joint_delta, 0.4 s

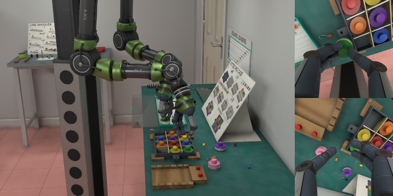R joints -3 -15 105 -31 -63 -127, 412 -255 122, 0 0 -100, -74 68 0, 28, tips 0 -23 145, 12 22 146, -12 22 146. L joints -38 -14 100 37 -71 107, 289 -18 94, 0 1 -100, -23 -97 -1, 9, tips 0 14 145, 12 -11 147, -12 -13 146. Torso joints 814. Base. Camera 611 -1600 721, -23 92 -32, 97 24 -3

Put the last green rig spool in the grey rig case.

R500500500500500500501t500500500i500500500m500500500 L407542447496561554491t500487495i500512495m500513494 B500500500
